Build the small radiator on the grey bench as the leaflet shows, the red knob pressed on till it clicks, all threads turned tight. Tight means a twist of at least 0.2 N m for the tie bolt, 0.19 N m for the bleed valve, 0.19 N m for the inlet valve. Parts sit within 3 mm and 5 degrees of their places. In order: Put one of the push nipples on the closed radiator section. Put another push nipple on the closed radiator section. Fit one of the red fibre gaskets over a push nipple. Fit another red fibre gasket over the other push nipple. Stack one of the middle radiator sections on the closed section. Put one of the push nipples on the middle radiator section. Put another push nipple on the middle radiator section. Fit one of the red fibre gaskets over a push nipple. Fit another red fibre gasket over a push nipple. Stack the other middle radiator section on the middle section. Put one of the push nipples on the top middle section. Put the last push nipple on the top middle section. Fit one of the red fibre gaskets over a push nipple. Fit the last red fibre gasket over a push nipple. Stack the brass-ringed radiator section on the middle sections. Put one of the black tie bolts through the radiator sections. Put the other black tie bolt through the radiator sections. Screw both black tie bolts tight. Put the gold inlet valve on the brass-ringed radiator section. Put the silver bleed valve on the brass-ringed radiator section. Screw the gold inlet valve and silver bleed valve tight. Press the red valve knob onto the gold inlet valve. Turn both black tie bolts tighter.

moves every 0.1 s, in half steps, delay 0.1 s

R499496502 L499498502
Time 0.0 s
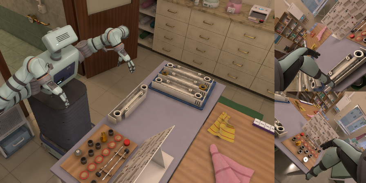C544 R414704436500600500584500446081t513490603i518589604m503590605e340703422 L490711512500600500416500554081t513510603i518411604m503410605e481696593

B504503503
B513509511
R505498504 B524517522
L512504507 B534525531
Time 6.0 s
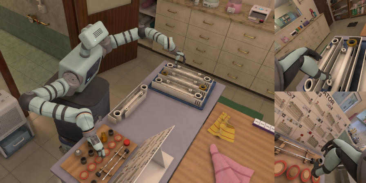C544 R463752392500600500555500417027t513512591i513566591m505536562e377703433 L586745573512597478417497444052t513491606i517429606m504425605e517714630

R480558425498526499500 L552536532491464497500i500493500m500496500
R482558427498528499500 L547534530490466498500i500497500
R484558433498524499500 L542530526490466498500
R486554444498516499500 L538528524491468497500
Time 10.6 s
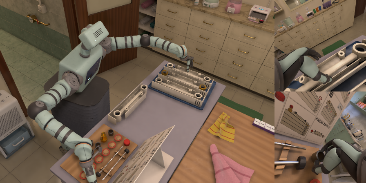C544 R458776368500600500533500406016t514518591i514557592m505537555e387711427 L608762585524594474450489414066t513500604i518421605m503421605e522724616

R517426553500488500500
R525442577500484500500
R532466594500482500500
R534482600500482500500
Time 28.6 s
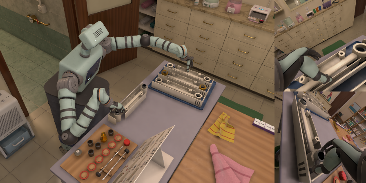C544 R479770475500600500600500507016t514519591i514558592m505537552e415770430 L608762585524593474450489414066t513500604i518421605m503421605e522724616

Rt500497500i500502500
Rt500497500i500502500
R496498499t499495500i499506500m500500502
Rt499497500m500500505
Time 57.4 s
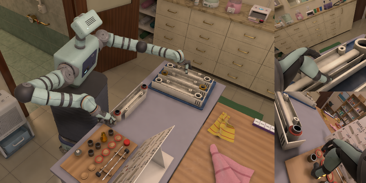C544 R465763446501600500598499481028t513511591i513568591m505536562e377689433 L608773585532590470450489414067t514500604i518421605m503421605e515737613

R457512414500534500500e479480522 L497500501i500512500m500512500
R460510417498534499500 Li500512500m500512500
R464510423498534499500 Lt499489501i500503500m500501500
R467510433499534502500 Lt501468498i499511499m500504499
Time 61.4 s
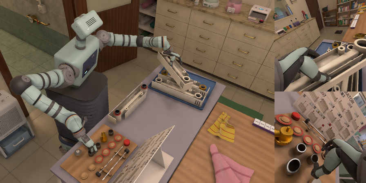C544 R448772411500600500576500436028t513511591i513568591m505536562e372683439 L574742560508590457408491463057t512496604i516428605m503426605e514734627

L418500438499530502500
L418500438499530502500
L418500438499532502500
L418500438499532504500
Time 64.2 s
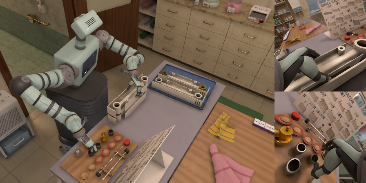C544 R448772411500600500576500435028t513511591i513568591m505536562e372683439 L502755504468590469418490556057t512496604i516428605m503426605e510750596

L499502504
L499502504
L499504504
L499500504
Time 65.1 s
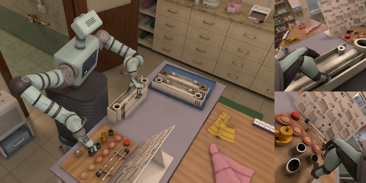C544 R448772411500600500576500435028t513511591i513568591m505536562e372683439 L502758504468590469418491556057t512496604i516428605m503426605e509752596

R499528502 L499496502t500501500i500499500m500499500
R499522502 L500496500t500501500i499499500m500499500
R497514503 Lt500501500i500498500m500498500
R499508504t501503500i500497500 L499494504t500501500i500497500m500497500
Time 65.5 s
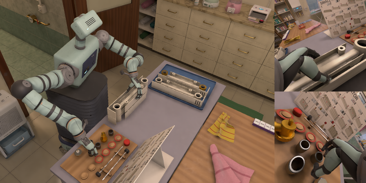C544 R448778411500600500576500436028t513511591i513568591m505536562e373687436 L502758504468590469418490556062t512500604i517426605m502425606e509752596

Rt502509500i501492500 L499484504t501506499i500493500m500493500
Rt502512500i501488500 L499472502t501505500i501495500m501495500
Rt500505500i500499500 L499456502t501504500i501498500m501498500
Rt500501499i500499499m500500499 L498446510t501502500i501501500m501502500
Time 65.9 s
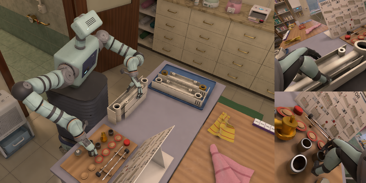C544 R448780411500600500576500435018t514518591i514561592m505536562e374688435 L502756504468590469418490556069t512501604i517420605m502420606e510750596

Rt500502498i501498498m500500497 L510448538503500497500t500498500
Ri501495498 L524454570506500494500t500497500e517466547
Rt500505499i501494499m500500497 L531470590510500491500e514474567
Rt500505499m500500497 L533484597512498490500t500498500e508476577
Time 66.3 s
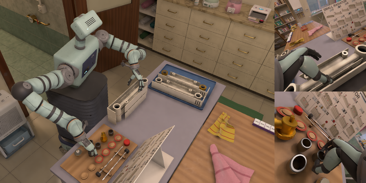C544 R448780411500600500576500436016t514519590i514560591m505536560e374688435 L505745512471591471417491556068t513502604i518421605m503421606e514741601

Rt501506499i501495499 L532492599512498490500e502482582
Ri501494498m500500497 L531494592512500490500e497488580
Rt501507498 L518496557508500495500e496494547
Rm500500497 L505496521
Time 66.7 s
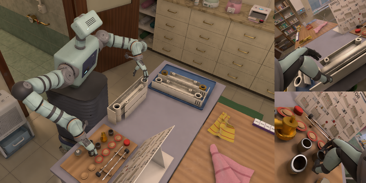C544 R448780411500600500576500436016t514520591i515559591m505536557e374688435 L513743533479595478416494554066t513500604i518421605m503422606e515737619

hold
hold
R499486502t500503499i500497500m500501499 L514498543504498495500
R499476504i500498500m500501500 L528496587508498490500
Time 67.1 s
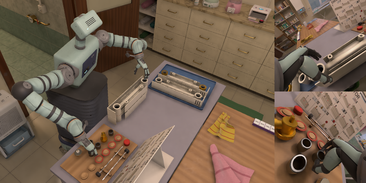C544 R448780411500600500576500435015t514520591i515559591m505536554e374688435 L514743535479596480416493554066t513500604i518421605m503422606e515737621

R498464506m500501501 L533494603510500491500e474496582
R499454508m500500502 L533494601512500491500e470500576
R508432520500494500500i500496499 L532494599512498491500e466500575
R519414537500486500500t500504499 L533496597510498489500e461500573
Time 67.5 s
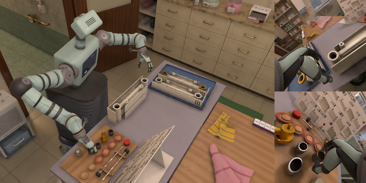C544 R448773411500600500576500435016t514520591i514560592m505537554e372684438 L521743555486598486415495553066t513500604i518421605m503422606e509736639

R530416553500484500500i501495498m500500499e489474526 L534496600510498489500e456502569
R537426569500484500500t501506498e491488512 L533494601512498491500e453502564
R542444579500480500500i501494498m500501498 L532496599512498491500e454506556
R548462585503478499500t501507498 L534496595512498490500e455510548
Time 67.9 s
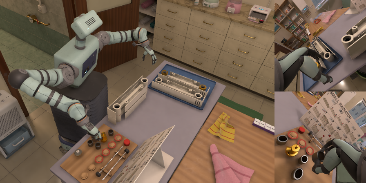C544 R455755422500600499583500444016t514519591i514559591m505537555e370677444 L529742577493600493414498552066t513500604i518421605m503422606e500736655

R551474589503480499500 L529496585510498491500e462514535
R551482589500482500500m500500499 L524496568506500494500
R552486591500482500500 L513498541
R550486590503482499500
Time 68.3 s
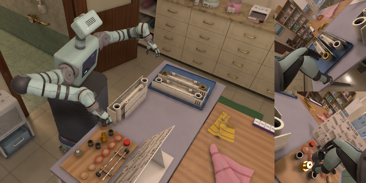C544 R466749442500600499591500458016t514520591i514559591m505538553e375683438 L536742596500600499414500551066t513500604i518421605m503422606e491739664

R549486588503482499500e599632432
R551484589501482498500
R551484593499482497500
R551484595498482499500
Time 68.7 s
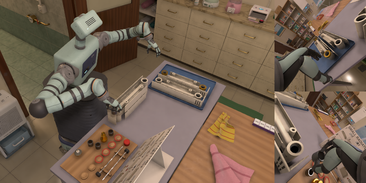C544 R478747462500600500596500471016t514520591i514559591m505538553e395709424 L537742597500600500414500551066t513500604i518421605m503422606e490739664

R551484595500482500500
R550484592500482500500
R548484590500482500500
R550484590501482498500e606512547
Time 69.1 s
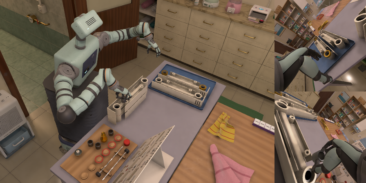C544 R490744482500600499599500484016t514520591i514559591m505538553e425717427 L537742597500600500414500551066t513500604i518421605m503422606e490739664

R550486590503484499500e599512555
R548486590503484499500e589508560
R548484590501482498500e581506565
R551484589501482498500e575508570
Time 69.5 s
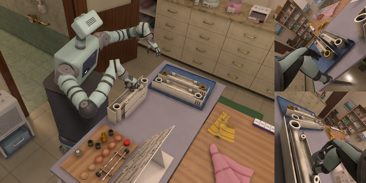C544 R502741503500600499600500497016t514520591i514559591m505538553e447717439 L537742597500600500414500551066t513500604i518421605m503422606e490739664

R551488589503480499500e567510573
R549492588503480499500e558516574
R548502585501480498500e551524576
R545516580501482498500
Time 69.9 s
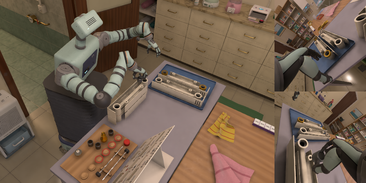C544 R514739523499600499599501512016t514520591i514559591m505538553e463718455 L537742598500600500414500551066t513500604i518421605m503422606e490739664

R535538557503486499500
R520550533503488497500
R507534511
R501510498
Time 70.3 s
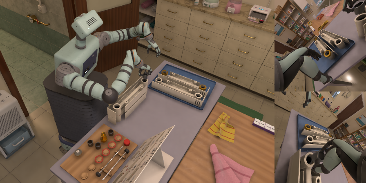C544 R522746538500600499597500524016t514520591i514559591m505538553e470725467 L537742598500600500414500551066t513500604i518421605m503422606e490739664

Rt501506498
Rt500504499i500497500
Rt500503499m500500502
Rm500499502
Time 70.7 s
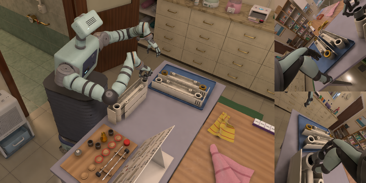C544 R522748538501600500597500525016t514520591i514559591m505538553e469727467 L537742597500600500414500551066t513500604i518421605m503422606e490739664

R498498495m500499503
R496498492 L497496497
hold
L497496497
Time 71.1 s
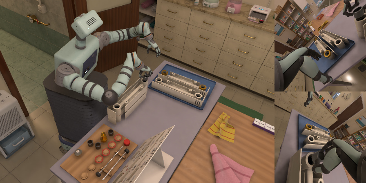C544 R522748537501600500597499525016t514520591i514560592m505537555e469727467 L537742597500600500414500551066t513500604i518421605m503422606e490739664

R496496499
hold
R496498499
R493500502
R490502505
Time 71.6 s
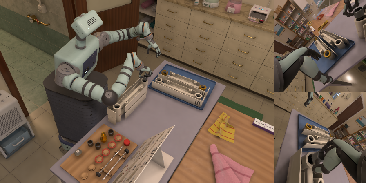C544 R522748537501600500597500525016t514519591i514560592m505537556e469727467 L537742597500600500414500551066t513500604i518421605m503422606e490739664

R492508504
R496512501
R496514499
R496514499
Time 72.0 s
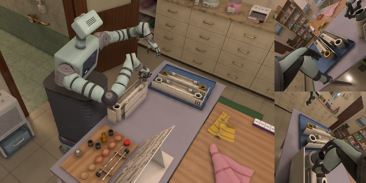C544 R521751538501600500597500525016t514519591i514560592m505537556e469729467 L537742597500600500414500551066t513500604i518421605m503422606e490739664

R498512499i501496498
R498508499
R496502499t500501500i500499500
R496498499t500499500i500501501
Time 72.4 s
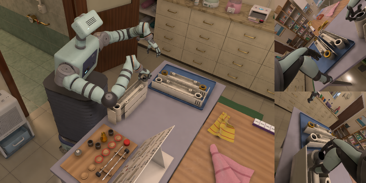C544 R521754538501600500597500525016t514519591i514559591m505537556e468731467 L537742597500600500414500551066t513500604i518421605m503422606e490739664

Rt500499500i500502501
Rt500498500i500502500
Rt499497500i499503500
Rt499495500i499505500m500500501
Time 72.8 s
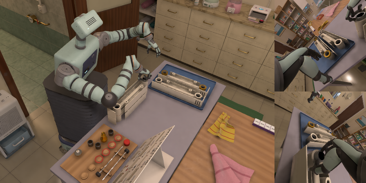C544 R521754538501600500597499525019t514518591i514561592m505537556e468731466 L537742597500600500414500551066t513500604i518421605m503422606e490739664

Ri499504499m500500504
Ri500502499m500500505
Rm500500505
hold
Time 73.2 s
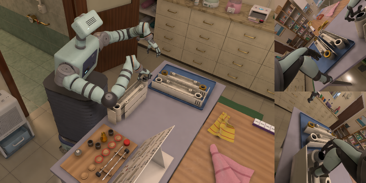C544 R521754538501600500597500525025t513513591i513565592m505537560e468731466 L537742597500600500414500551066t513500604i518421605m503422606e490739664

hold
R496488499m500500501
R496476499
R498466499
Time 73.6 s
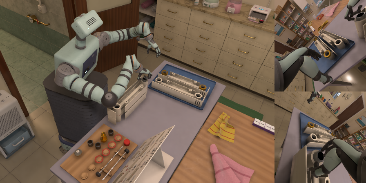C544 R521753538501600500597500525025t513513591i513565591m505537562e468731466 L537742597500600500414500551066t513500604i518421605m503422606e490739664

R498462499
R498474499
R496490499
hold
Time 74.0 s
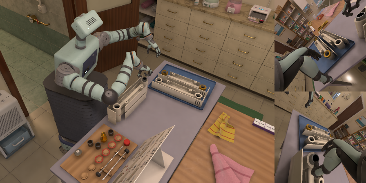C544 R521747538501600500597500525025t513513591i513565591m505537562e469726467 L537742597500600500414500551066t513500604i518421605m503422606e490739664

hold
R474498461500496500500t500498500i500502500e481514465
R449500424500494500500e458520427
R438502412500494500500e445518416
R438502412499492502500e438514420
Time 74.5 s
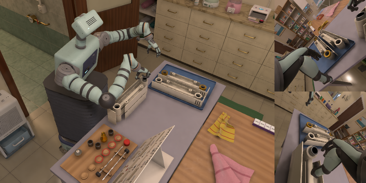C544 R516748530501600500596499527027t513512591i513566591m505537562e465728458 L537742597500600500414500551066t513500604i518421605m503422606e490739664

R440500414499492502500e430512424
R439502416499494502500e423512425
R440502414499494502500e416512431
R438502412499492502500e406510436
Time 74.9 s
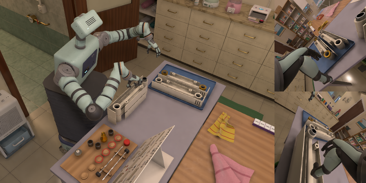C544 R503748511501600500595499532028t513511591i513567591m505537562e449731441 L537742597500600500414500551066t513500604i518421605m503422606e490739664

R438502412499492502500e400506442
R440502414499494502500e393502449
R440502414499494502500e387498459
R440500414499492502500e380494467
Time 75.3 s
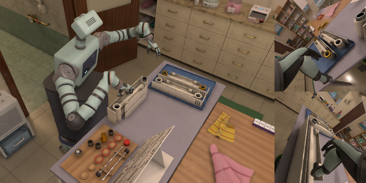C544 R490749492501600500593499537028t513511591i513567591m505537562e426733428 L537742597500600500414500551066t513500604i518421605m503422606e490739664

R440502414499492502500e380492478
R440502414499494502500e381492487
R440502412497494501500e388496498
R440502414497492501500e404510508
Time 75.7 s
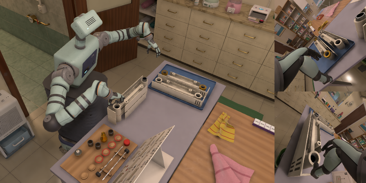C544 R477750473501600501591499542028t513511591i513567591m505537562e399731423 L537742597500600500414500551066t513500604i518421605m503422606e490739664

R440502414499492502500e416524514
R440502414499494502500e429534519
R440504414497492501500
R439510416497492501500
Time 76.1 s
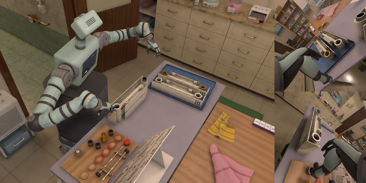C544 R464751454501600500588499547028t513511591i513567591m505537562e379737426 L537742597500600500414500551066t513500604i518421605m503422606e490739664

R441518417499492502500
R446530421499492502500
R454552432497492501500e477544523
R460570445497492501500e484552526
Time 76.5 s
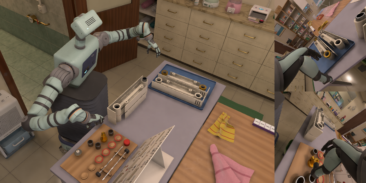C544 R451755436501600501585499552028t513511591i513567591m505537562e368744432 L537742597500600500414500551066t513500604i518421605m503422606e490739664

R470570459499494502500e489546524
R478558473e495536519
R488532487
R494508498
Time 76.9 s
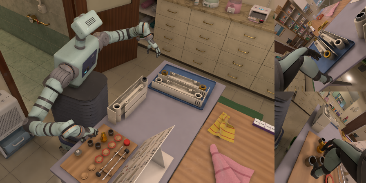C544 R445770426501600501583499556028t513511591i513567591m505537562e365754437 L537742597500600500414500551066t513500604i518421605m503422606e490739664

hold
hold
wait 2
R499496502
R501496504
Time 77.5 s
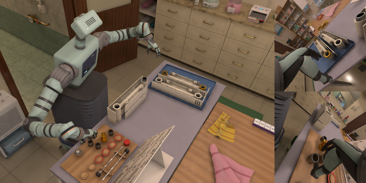C544 R444772426500600500583500556028t513511591i513567591m505537562e365755438 L537742597500600500414500551066t513500604i518421605m503422606e490739664

hold
hold
hold
R499514502
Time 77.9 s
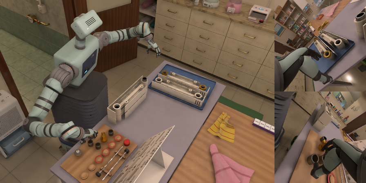C544 R444772426500600500583500556028t513511591i513567591m505537562e365755438 L537742597500600500414500551066t513500604i518421605m503422606e490739664

R499530504
R499528502
R499522502
R499516502
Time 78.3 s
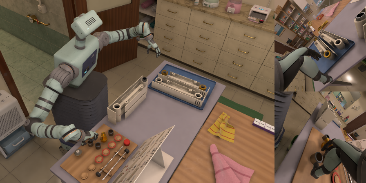C544 R445778426500600500583500556028t513511591i513567591m505537562e365758440 L537742597500600500414500551066t513500604i518421605m503422606e490739664

R497510501
hold
hold
Rt500503500i500497500
Rt501509500i501492500
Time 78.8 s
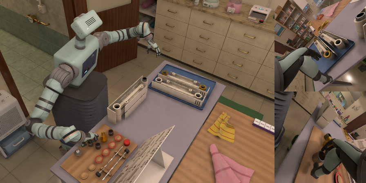C544 R445780426500600500583500556028t513511591i513567591m505537562e365760441 L537742597500600500414500551066t513500604i518421605m503422606e490739664

Rt501512500i501490500
Rt500502499i500498499m500500499
Rt500496500i500499500m500500501
Rt499496499i500498499m500500499
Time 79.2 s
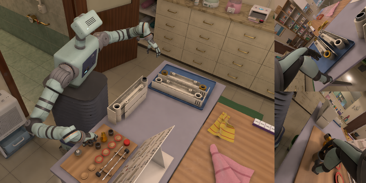C544 R445780426500600500583500556018t514518591i514561591m505537562e365760441 L537742597500600500414500551066t513500604i518421605m503422606e490739664

Rt500500499i501495499m500500498
Rt500503499i501494499
Rt501505499i501494499m500500497
Rt500503500i500497500m500500497
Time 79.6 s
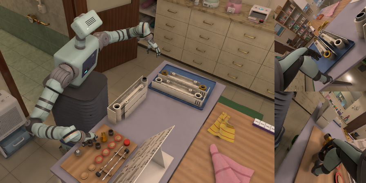C544 R445780426500600500583500556018t513517590i515557591m505537560e365760441 L537742597500600500414500551066t513500604i518421605m503422606e490739664

Rt500504499i500495499
Rt500502499i501496499m500500497
Rt500501499i501496499
Rm500500498
hold
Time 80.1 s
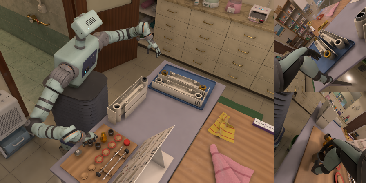C544 R445780426500600500583500556017t514518591i515557592m505537556e365760441 L537742597500600500414500551066t513500604i518421605m503422606e490739664

R499496502
R499488502
R497478501
R497466501e504484489
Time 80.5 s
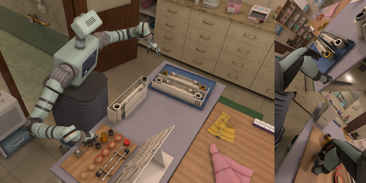C544 R445779426500600500583500556017t514517591i515557592m505537556e365760440 L537742597500600500414500551066t513500604i518421605m503422606e490739664

R501456504500498500500e505478485
R513436522t499502499e511462474
R528420546500498500500t499503499i500495498
R540428566500496500500m500501499
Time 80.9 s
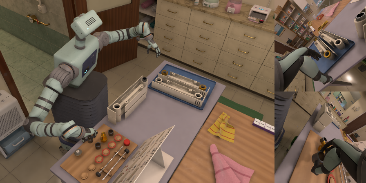C544 R446769428500600500582500557017t514517591i515557592m505537556e366754437 L537742597500600500414500551066t513500604i518421605m503422606e490739664

R549442577500494500500t500504499i501494498m500501498
R555452584t500504498i501493497e551464470
R556456586501496498500t500505498i501492497m500500498e559466472
R554458586501496496500e565460474
